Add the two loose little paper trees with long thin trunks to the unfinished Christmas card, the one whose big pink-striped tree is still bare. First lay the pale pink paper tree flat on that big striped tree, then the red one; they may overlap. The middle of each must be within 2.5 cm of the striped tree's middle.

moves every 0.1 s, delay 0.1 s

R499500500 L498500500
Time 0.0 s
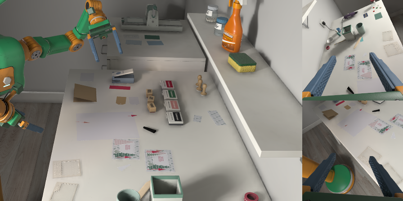C529 R413685542530566569578524443080e348667504 L470651607533556424407534485080e426660667

R499497500 L498497500
R498491500e500492500 L499491500e500491500
R498484500e500484500 L499483500e500483500
R498478500e501479500 L498477500e501478500
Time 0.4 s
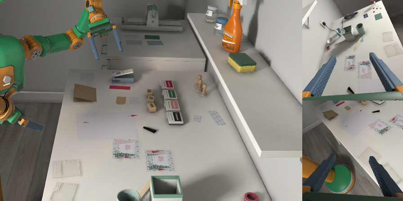C529 R413682542530566569578524443080e348665504 L470649607533556424407534485080e426659667

R498477500e502479500 L498476500e502477499
R499479500e501481500 L498479499e501480499
R499482500e501483500 L498483499e500483500
R499485500e500485500 L499484500e500485500
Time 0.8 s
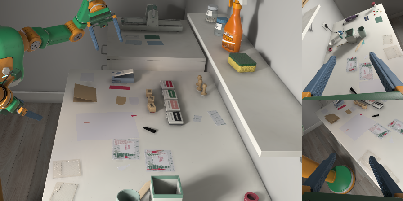C529 R413672542530566569578524443080e348656504 L470639607533556424407534485080e427649667

R499485500e500485501 L499485500e500485500
R498482500e500482501 L498482500e500482500
R498480500e500479500 L498479500e500479500
R498481500e500481500 L498481500e500481500
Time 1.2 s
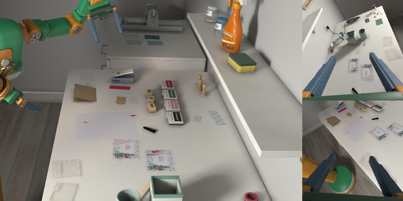C529 R413665542530566569578524443080e348649504 L470631607533556424407534485080e427642667

R499486500e500484501 L498486500e498485501
R499494500e499491501 L498493500
hold
hold
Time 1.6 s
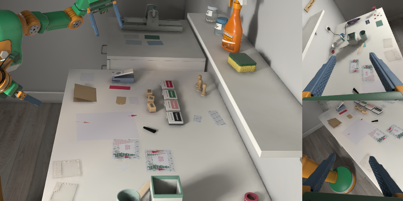C529 R413660542530566569578524443080e348642504 L470626607533556424407534485080e426635667

hold
hold
L505507481494501503500
L511516463487501506490
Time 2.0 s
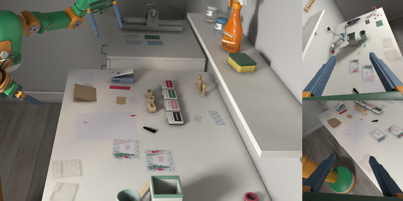C529 R413660542530566569578524443080e348642504 L470627606532555423407533485080e426635667

L513522459485500507500
L513523463485499507481
L511525468485497508500
L509527473486495509490
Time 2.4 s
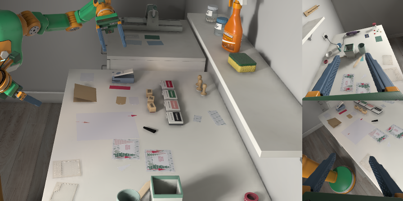C529 R413660542530566569578524443080e348642504 L476637589527541413404518479060e426639667

L508529477487494509500
L508531480488492509490
L507534484489491509500
L505536489490490510500
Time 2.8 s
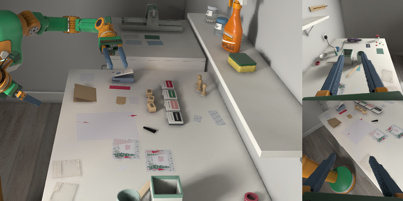C529 R413660542530566569578524443080e348642504 L480650578531528409405499468040e425642667

L503537493491489510500
L501539497493488509500
L499541501495487510500
L497542505496486510500
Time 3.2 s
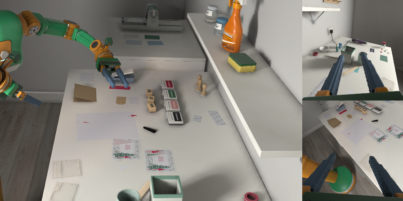C529 R413660542530566569578524443080e348642504 L482669575544521413415478451040e422649666

L495543509497486509500
L492543512499486509500e499503499
L490543515500486509500e498504500
L488543519502486508500e494508500
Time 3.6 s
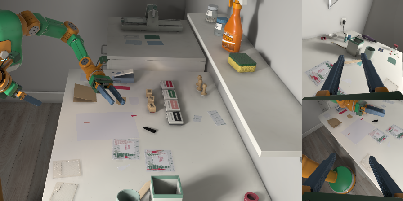C529 R413660542530566569578524443080e348642504 L480686579557525422429467438040e421650666

L484541521503486508500
L481539523504486508500
L479538526506487507500
L476537528507487507500
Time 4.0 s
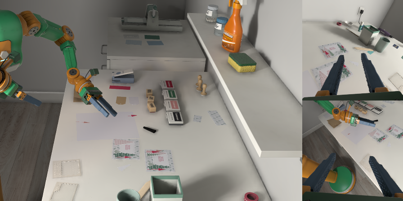C529 R413660542530566569578524443080e348642504 L473704588569535437448463423040e416655666

L474533529507487507500
L473530530507488506500
L472527531509489505500
L469525533510489505500e483502503
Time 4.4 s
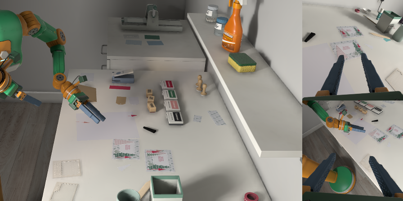C529 R413660542530566569578524443080e348642504 L462719602576547455467468411040e407659668

L468522534510490505500
L468518535511491504500
L467514536512491504500
L466510537513492503500
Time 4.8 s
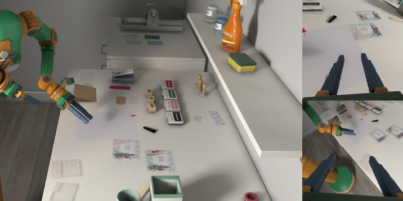C529 R413660542530566569578524443080e348642504 L448728617578558475483482403040e399659670

L466508537513493503500
L469506533512493503500e485496503
L481503520508495501500
hold
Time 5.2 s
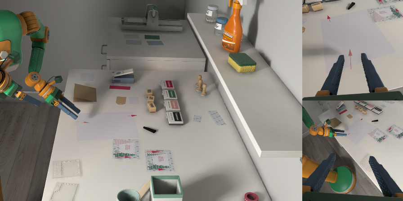C529 R413660542530566569578524443080e348642504 L434731632577564494493499400040e391657672

L500500501500500500500
hold
hold
L511506500
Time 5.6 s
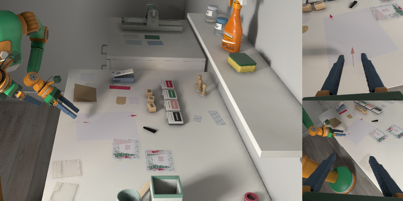C529 R413660542530566569578524443080e348642504 L434731633577564495494500400040e390657672

L521512500500501500500
L517514500
L507513500
L501507500
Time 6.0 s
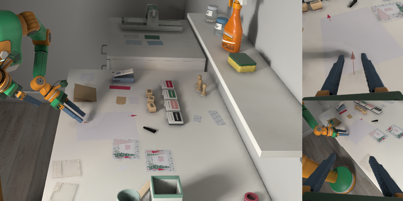C529 R413660542530566569578524443080e348642504 L441736633577564494493500400040e393659670

hold
hold
L499500500
hold
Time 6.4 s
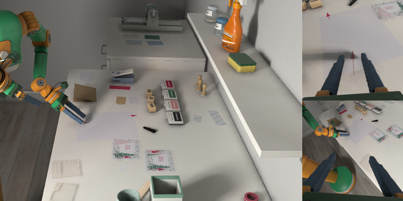C529 R413660542530566569578524443080e348642504 L441737633577564494493500400040e393661670

L499501500
L499502500
hold
L499501500
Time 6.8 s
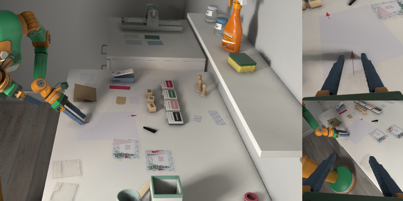C529 R413660542530566569578524443080e348642504 L441738633576564494493500400040e393661669

L499502501
L499502501
L499502500
L499503500
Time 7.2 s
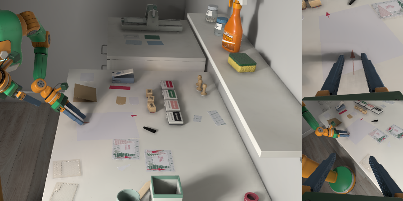C529 R413660542530566569578524443080e348642504 L441739633577564494493500400040e392661669

L498502500
L496502501
L494503501
L492502501
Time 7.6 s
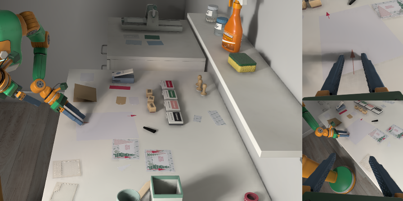C529 R413660542530566569578524443080e348642504 L440739633577563494493500400040e391662669

hold
L497502501
hold
hold
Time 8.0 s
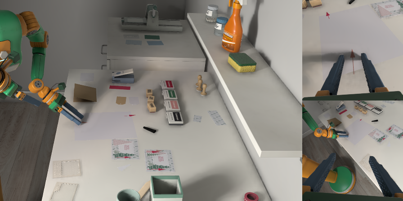C529 R413660542530566569578524443080e348642504 L439739633577564494493500400040e391662669

hold
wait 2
L498502503
L497502505
L496502507
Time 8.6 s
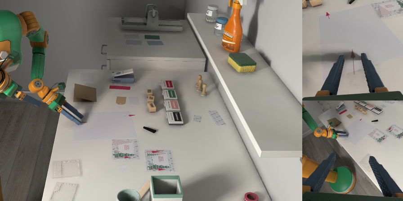C529 R413660542530566569578524443080e348642504 L438739633577564494493499400040e391661669

L495502507
L493502506
L492502505
hold
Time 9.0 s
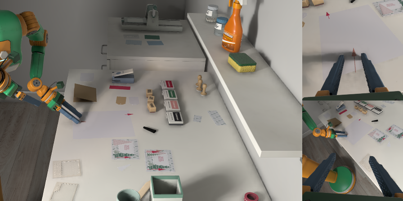C529 R413660542530566569578524443080e348642504 L436739635577564494493500400040e390660670

hold
hold
hold
hold
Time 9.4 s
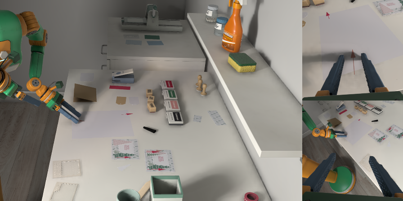C529 R413660542530566569578524443080e348642504 L436739636577564494493500400040e389660670

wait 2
L498502501
L495502501
L492503501
L488502500
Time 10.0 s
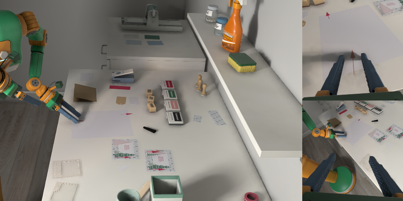C529 R413660542530566569578524443080e348642504 L435739636577564494493500400040e389660670

L485502500
L484502500
L482502500
L482502500
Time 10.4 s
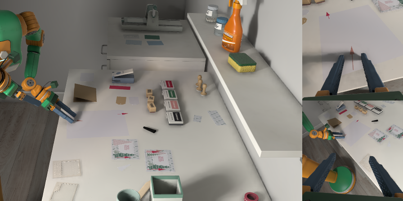C529 R413660542530566569578524443080e348642504 L429739636577564494493500400040e386660670

L484502500
L486502500
L488502501
L492503501
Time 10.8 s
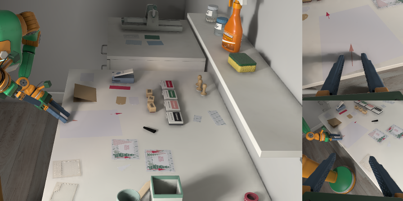C529 R413660542530566569578524443080e348642504 L423739635577564494493500400040e382660669

L494502501
hold
hold
hold
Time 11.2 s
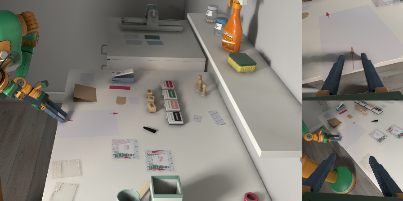C529 R413660542530566569578524443080e348642504 L420739636577564494493500400040e381660669

hold
hold
hold
hold
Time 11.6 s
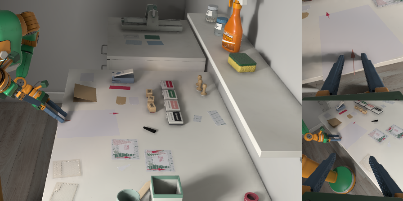C529 R413660542530566569578524443080e348642504 L420739636577564494493500400040e381660669

hold
L499499500
L497497500501500501490
L490496501501500501484
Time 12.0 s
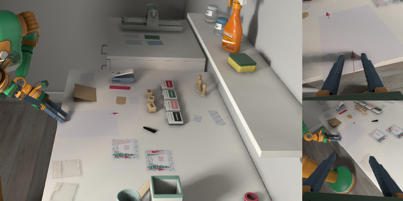C529 R413660542530566569578524443080e348642504 L420738635577564494493500400040e381660669

L481497501500500501482e495498500
L480500501e495500498
L483502501e494502496
L490505500
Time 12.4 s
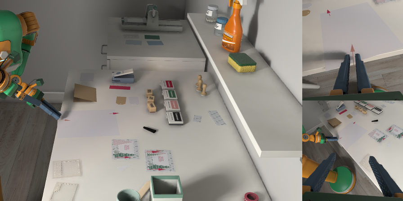C529 R413660542530566569578524443080e348642504 L414737636576565495493500400012e379659669

L497507500
L500506501
L501504501
L501502500
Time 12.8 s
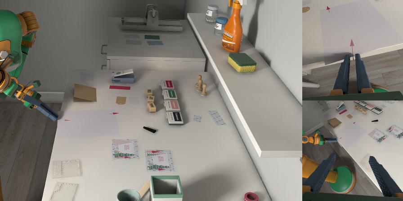C529 R413660542530566569578524443080e348642504 L412740636576565495493500400012e378660667

hold
hold
hold
hold
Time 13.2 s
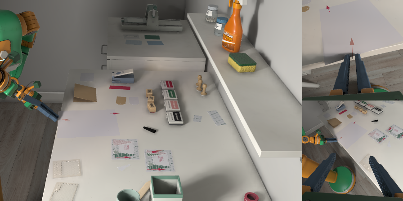C529 R413660542530566569578524443080e348642504 L412740636576565495493500400012e378660667

hold
hold
hold
hold
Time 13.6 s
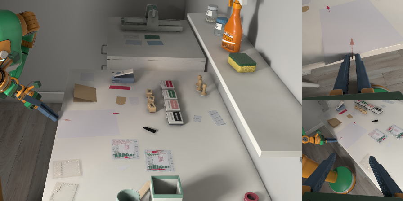C529 R413660542530566569578524443080e348642504 L412740636576565495493500400012e378660667

hold
hold
hold
hold
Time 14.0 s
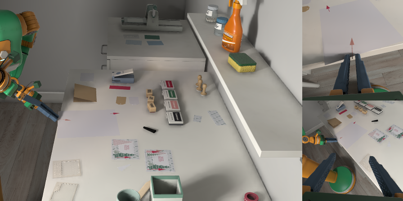C529 R413660542530566569578524443080e348642504 L412740636576565495493500400012e378660667

hold
L500499500500500500488
hold
hold
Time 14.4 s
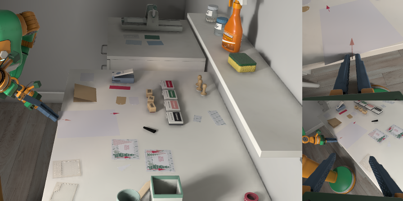C529 R413660542530566569578524443080e348642504 L412740636576565495493500400004e378660668

hold
hold
hold
L500496500
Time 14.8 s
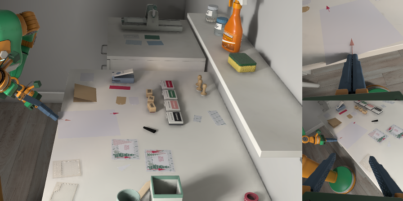C529 R413660542530566569578524443080e348642504 L412740636576565495493500400001e378660668

L501490499
L508480496500499500500e508492508
L517474491500498500500e512492509
L527482484500498500500e511501503
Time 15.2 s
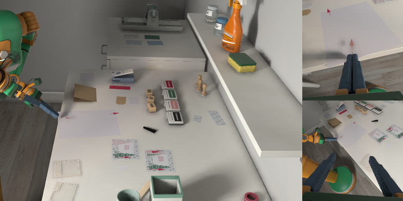C529 R412660542530566569578524443080e348642504 L414735635575565496494500400001e380658670

L536493479500497500500e511512495
L539498477500496500500e511519489
L538499477500497500500e512520487
L538499477500497500500e514521485
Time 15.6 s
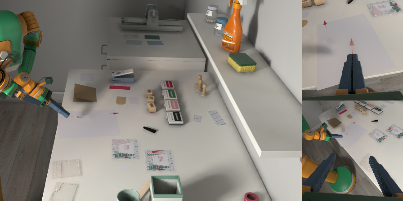C529 R413660542530566569578524443080e348642504 L428730626575566500499501400001e385661668

L538499477499497501500e516521482
L538499476499497501500e518521479
L539499476500496500500e520521475
L539498477500496500500e522519473
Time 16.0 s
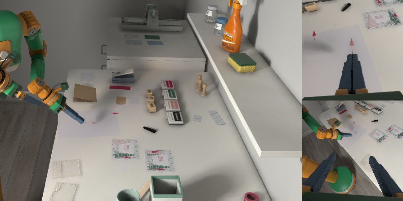C529 R413660542530566569578524443080e348642504 L445730616574567503504501400001e391671660

L537498477499497501500
L537499477499497501500
L537500478499497501500
L534506480499497500500
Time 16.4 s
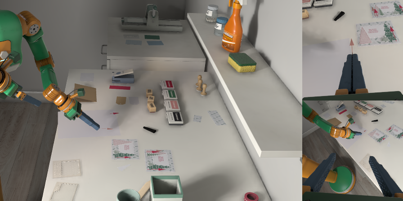C529 R413660542530566569578524443080e348642504 L462729605573568508510501400001e400678647

L529512482499498500500
L517508489500499500500
hold
L499500500
